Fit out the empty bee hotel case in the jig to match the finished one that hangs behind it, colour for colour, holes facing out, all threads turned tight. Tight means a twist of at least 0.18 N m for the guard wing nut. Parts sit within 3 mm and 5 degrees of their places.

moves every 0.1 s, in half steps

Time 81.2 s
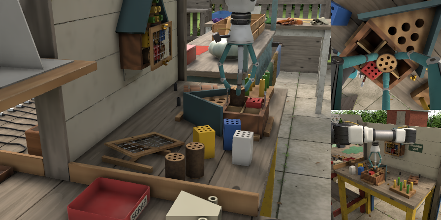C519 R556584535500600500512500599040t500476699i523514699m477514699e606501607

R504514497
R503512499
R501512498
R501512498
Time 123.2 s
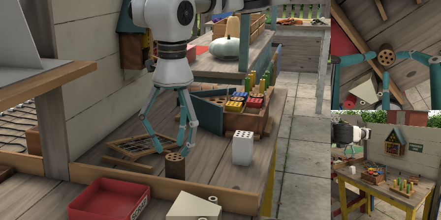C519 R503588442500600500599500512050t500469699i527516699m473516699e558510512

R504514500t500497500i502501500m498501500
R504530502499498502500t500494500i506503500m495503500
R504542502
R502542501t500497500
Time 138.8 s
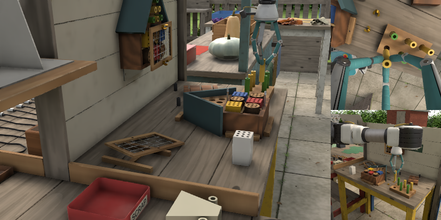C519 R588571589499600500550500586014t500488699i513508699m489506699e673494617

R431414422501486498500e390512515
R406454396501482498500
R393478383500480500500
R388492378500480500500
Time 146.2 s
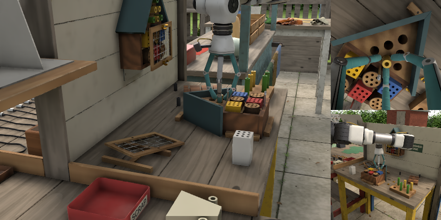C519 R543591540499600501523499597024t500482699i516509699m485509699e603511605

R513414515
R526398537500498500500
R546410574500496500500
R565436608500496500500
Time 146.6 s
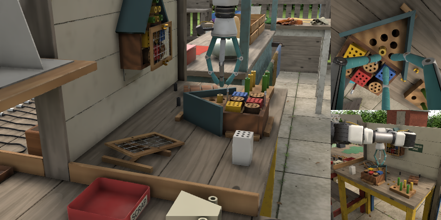C519 R545578545499600501523499597024t500482699i516509699m484509699e608506608

R580466633500494500500
R585484644
R587492645500494500500
R587496645501494498500
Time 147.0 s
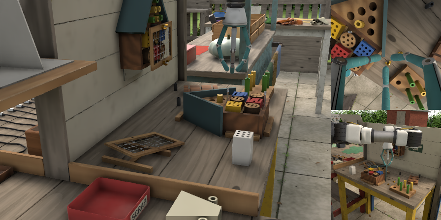C519 R558574567499600501520499598024t500482699i516509699m484509699e632500617

R587496645499494497500
R586498647499494497500e651462510
R586500647e640466500
R583506643500496500500e631472493
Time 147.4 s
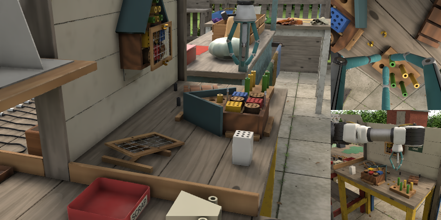C519 R569574587499600500517500599024t500482699i516509699m484509699e655494619

R576526626500496500500
R562546604500496500500
R541558567
R523556536
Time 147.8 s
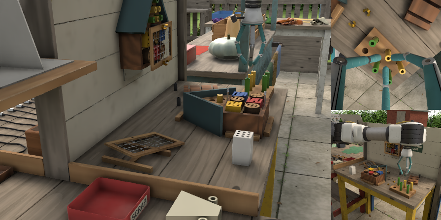C519 R581580608500600500515501599024t500482699i516509699m484509699e669491618

R510540512
hold
hold
hold
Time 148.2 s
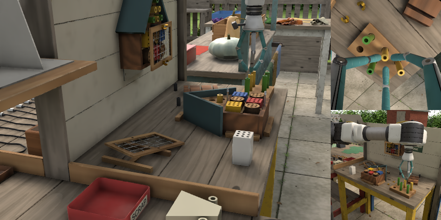C519 R583585610500600500514500599024t500482699i516509699m484509699e670490618

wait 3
R499498497
R497498496
hold
hold
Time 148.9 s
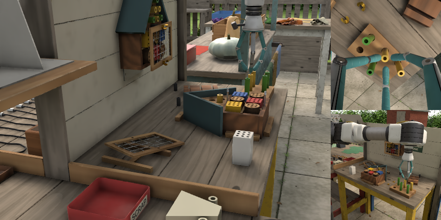C519 R582585610500600500514500599024t500482699i516509699m484509699e669490618

hold
hold
R503514495t500496500i503502500m497502500
R505530494
R505542494
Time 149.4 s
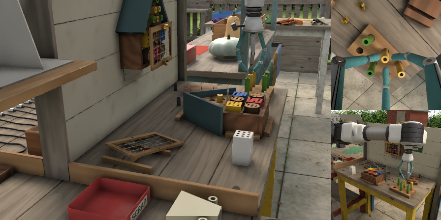C519 R582587609500600500514500599030t500478699i518511699m482511699e669491618

R504542495
R502530496
hold
hold
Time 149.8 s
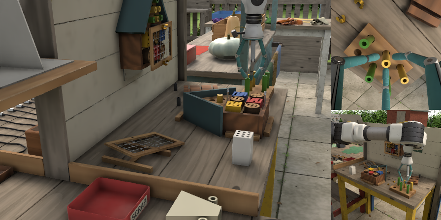C519 R583593609500600500514500599032t500478699i519511699m481511700e667491618

hold
hold
Rt500501500i498499500m502499500
Rt500504500i496498500m504497500
Rm504497500
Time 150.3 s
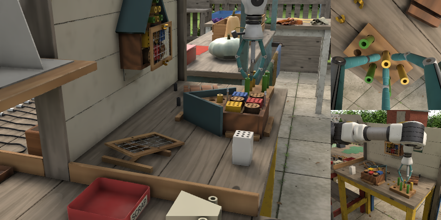C519 R583593609500600500514500599028t500479699i517510699m483510700e667491618

Rt500504500i497498500m504498500
Rt500504500i497498500m505498500
Ri497498500m504498500
Rt500504500i497498500m504497500
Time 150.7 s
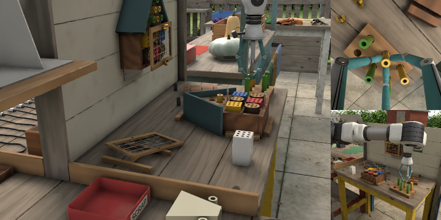C519 R583593609500600500514500599017t500485699i513508699m488507700e667491618

Rt500499500i500499500m501499499
Rt500504499i494496498m507496497
Rt500510497i487493495m513492495
R501494498t500514495i482491493m517491493
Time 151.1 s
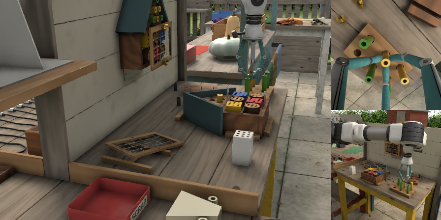C519 R583593609500600500514500599015t500485699i513507699m489506699e667491618

R501472498e507504499
R501444498m516491493e514504498
R502404496t500511496i483490493m516490493
R497376487500498500500
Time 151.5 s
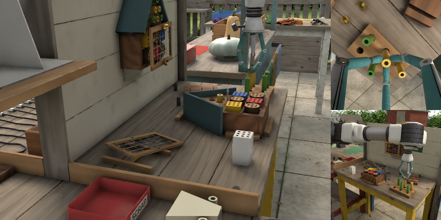C519 R582584609499600500514500599014t500487698i512507699m490506699e669491618

R480364463500494500500
R460372436501488498500
R437406402501484498500
R420442378501478498500
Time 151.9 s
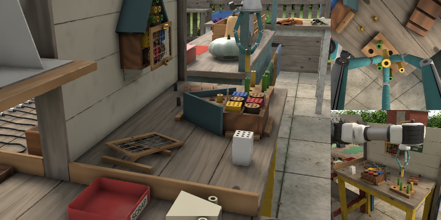C519 R576566599500600500508500600014t500487698i512507699m490506699e665491618

R410472362500476500500
R405488358500476500500
R404496355500476500500
R404498355500476500500
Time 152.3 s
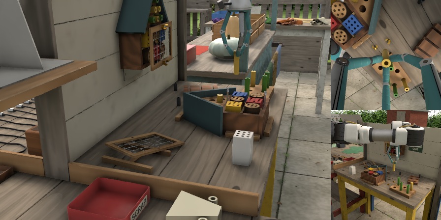C519 R561564578500600501495499600014t500487698i512507699m490506699e643496619

R405498353500474500500
R407498354500474500500
R407500354499474502500e345530439
R408506357499476502500e356526434
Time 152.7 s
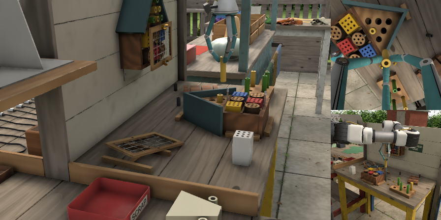C519 R547564558500600500483500599014t500487698i512507699m490506699e616503612

R420524374499478502500e377524433
R433544396499482502500e406524443
R459558433
R480556463499494502500
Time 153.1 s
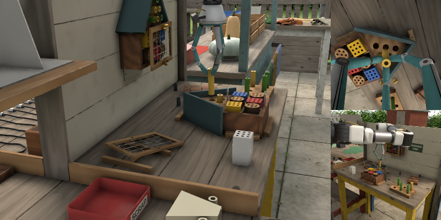C519 R535571540500600500472500596014t500487698i512507699m490506699e598507602

R495540487
hold
hold
hold
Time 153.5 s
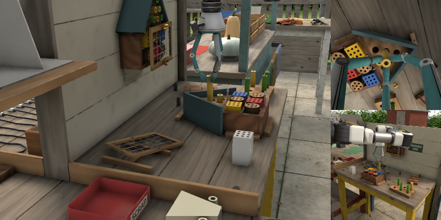C519 R534575539500600500472500596014t500487698i512507699m490506699e598508602

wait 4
R505498498
hold
hold
hold
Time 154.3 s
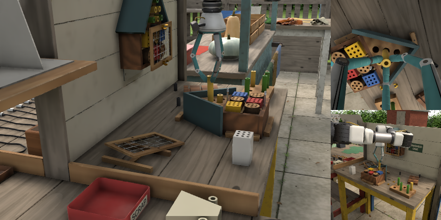C519 R535575539500600500472500596014t500487698i512507699m490506699e598509602

hold
R503498499
R503500499500500504500
R503504499501500507500
R503508499t500510497i482490492m515490494
R503512499
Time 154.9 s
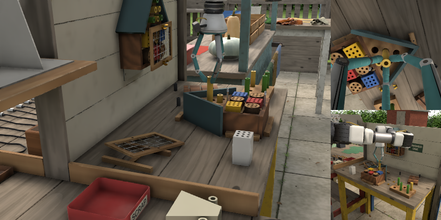C519 R535576540497600500472499596014t500486698i512507699m490506699e599509603

R503514499
R503514499
R503514499
R503512499
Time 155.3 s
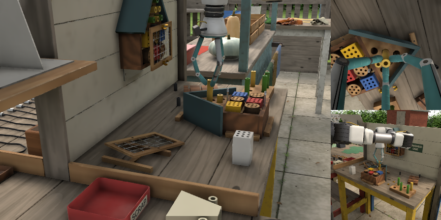C519 R535579540497600500472499596014t500486698i511507699m489506699e599509603

R503514499i484490493m516492493
R504512497
R504514497
R502512496
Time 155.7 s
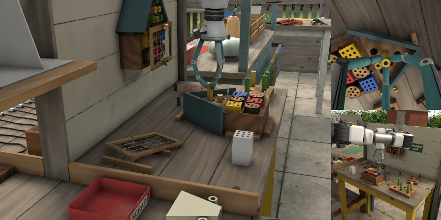C519 R535582540497600500472499596014t500486698i512507699m490506699e600510603

R501514498
R501512498
R503514499
R504512497
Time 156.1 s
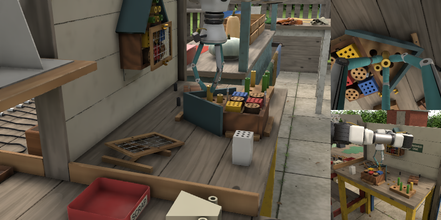C519 R535584540497600500472499596014t500486698i512507699m490506699e600511603

R504514497
R501512498
R501514498
R501512498
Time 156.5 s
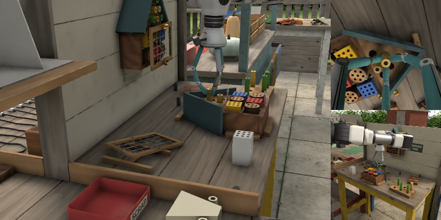C519 R535587540497600500472499596014t500486698i512507699m490506699e600512603

R504514497
R504512497
R504514497
R503514499
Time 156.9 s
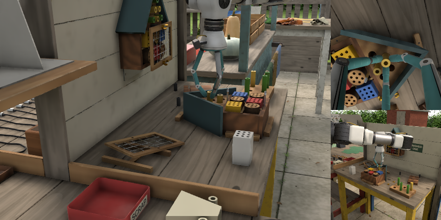C519 R535589540497600500472499596014t500486698i512507699m490506699e600512602

R501514498
R501512498
R501512498
R504512497
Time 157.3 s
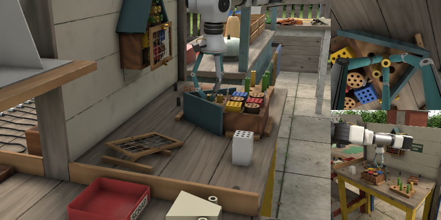C519 R535591540497600500472499596014t500486698i512507699m490506699e600513602

R504514497
R504512497
Ri484489493m514491495
R503496499
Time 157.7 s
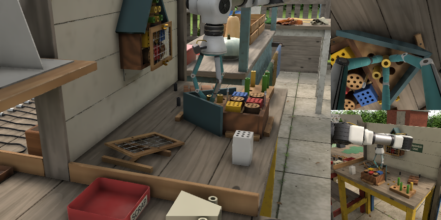C519 R535592540496600500472499596014t500486698i512507698m490506699e600514602

R503496499
hold
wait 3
Rt500506498i490495496m508495497
Rt500501500i499499500m501500500
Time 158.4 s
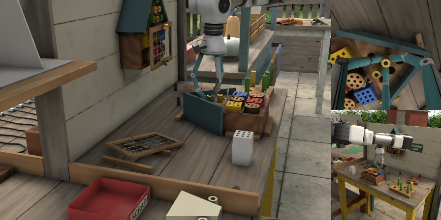C519 R535592540497600500472499596014t500486699i512506699m490506699e600514602

Rt500499500i501500500m499500500
Rt500499500i501500500m499501500
Rt500498500i501501500m498501500
hold
R504488497
R503464499m497501500
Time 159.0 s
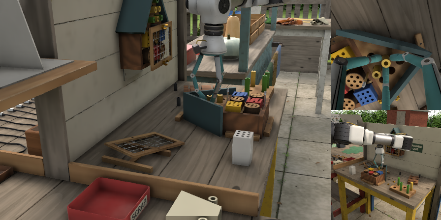C519 R535592540497600500472499596020t500483699i515508699m487508699e600514602

R513446515500506500500t500499500i501501500
R533440547500516500500m498501500
R555448583501528498500
R575464610499536497500
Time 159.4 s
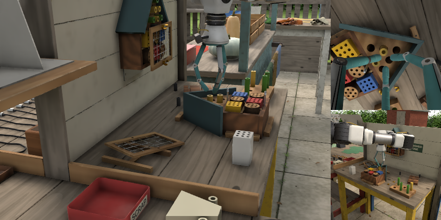C519 R538584545497600500478499598023t500482699i516509699m484509699e605510606

R585478626499542497500
R589488633499544497500
R589492635498546499500
R591494636499544497500t500499501
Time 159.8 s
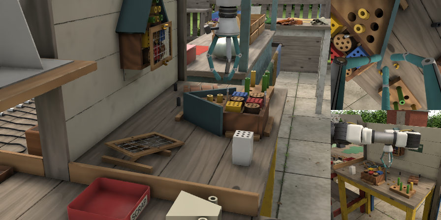C519 R551582566498600500501500600023t500482699i516509699m484509699e626504616

R589496635501544498500
R590496634501544498500
R589498635501546498500e632450509
R589496635499546497500
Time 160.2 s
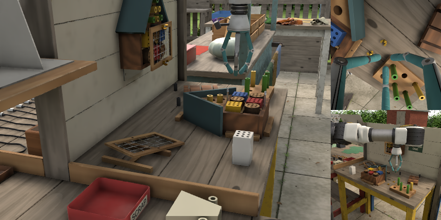C519 R563582584499600500522500598024t500481700i516509699m484509699e648495619

R589496635498546499500
R589498635499546497500
R588502630501544498500
R580504619501540498500e580474486
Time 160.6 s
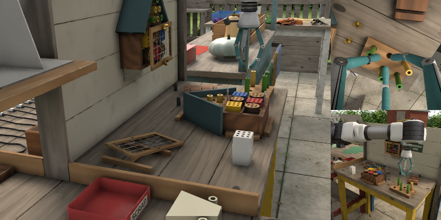C519 R579582608500600499548500588024t500481700i516509699m484509699e666488618

R567510600500532500500
R548516570500524500500
R532520545
R514514520503508499500
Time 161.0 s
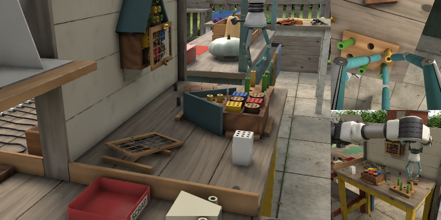C519 R588584622500600499561501579024t500481700i516509699m484509699e674486616

hold
hold
R501498498500500500500
hold
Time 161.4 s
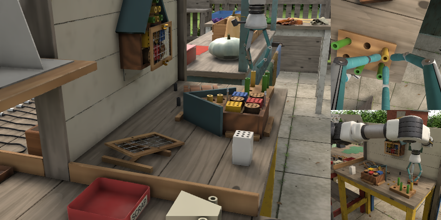C519 R589585623500600500562500578024t500481700i516509699m484509699e674485616

hold
hold
R501514494t500497500i504502501m496502500
R501530494
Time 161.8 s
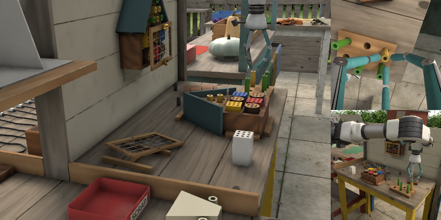C519 R589586623500600500562500579026t500480700i517509699m483509699e674485616

R501542494i503502500m497502500
R502542496
R500528496
R502516496
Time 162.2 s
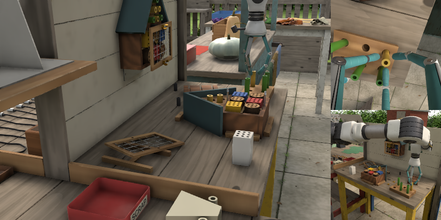C519 R589592623500600500562500579032t500478700i519511699m480511700e672486617

hold
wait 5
R499496497
hold
hold
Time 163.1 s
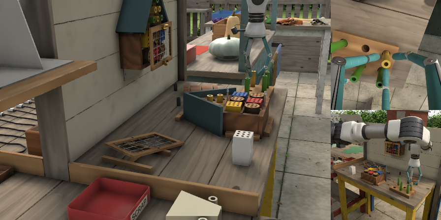C519 R588593623500600500562500579032t500478700i519511699m480511700e671486617

Rt500506500i496498500m505498500
hold
Rt500506500i496498500m504497500
Rt500506500i496498500m504497500
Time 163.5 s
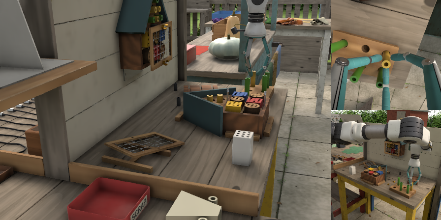C519 R588593623500600500562500579022t500484700i516509699m485509700e671486617

Rt500506500i496498500m504497500
Rt500506500i496498500m505498500
Rt500504499i497498499m504498499
Rt500508496i490494496m510494495
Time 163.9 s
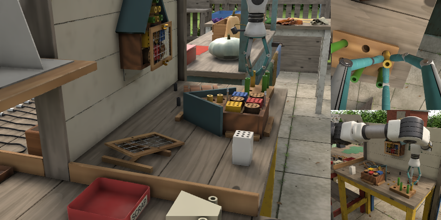C519 R588593623500600500562500579016t500489701i514509700m487508700e671486617

Rt500512494i484490493m517490492
Rt500514494i482489492m518489492
R502484496
R502460496t500512496
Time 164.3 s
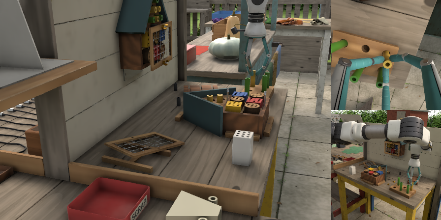C519 R588593623500600500562500579013t500490699i513508699m488507699e671486617

R500424496i483490493e522496495
R497388492e521492494
R482374469502502501500e513496497
R460382436500506500500
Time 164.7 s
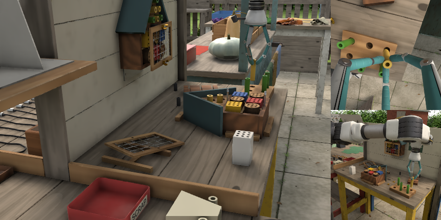C519 R588579622500600500562500578013t500490699i513508699m488507699e675485616

R436412399500508500500
R419446375500510500500
R410474362501512498500
R406488356500512500500
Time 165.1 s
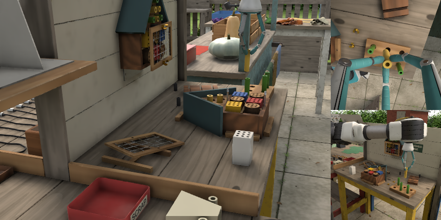C519 R576568605500600500566500575013t500490699i513508699m488507699e665487618

R405496353500512500500
R405498353500512500500
R406498351500512500500
R406498351500512500500i482490493m518491493
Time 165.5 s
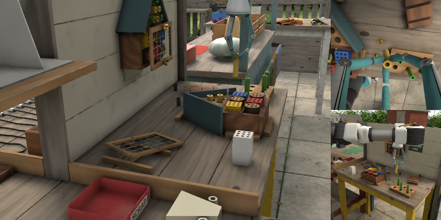C519 R561568583500600501571499571013t500490699i513508699m488507699e642496619

R406496351499514502500
R407498354499514502500e344554450
R410504360499512502500e357544446
R419516369499510502500
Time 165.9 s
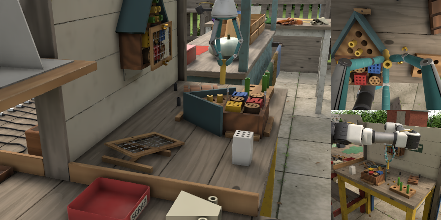C519 R546568561500600500576500566013t500490699i513508699m488507699e617506612

R437528398499508502500
R460538431
R481538466
R495526487
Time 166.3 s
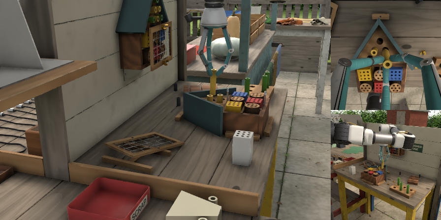C519 R537574547500600500578500563013t500490699i513508699m488507699e604510605

hold
hold
hold
hold
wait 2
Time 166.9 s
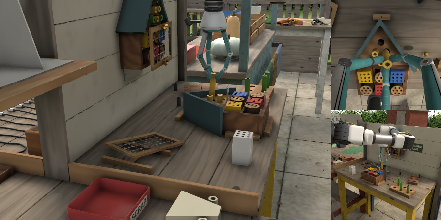C519 R537575547500600499578501563013t500490699i513508699m488507699e604511605

R504498497
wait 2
R504498497504500497500t500511496i481491492
R502502496507500495500
R501506494510500494500
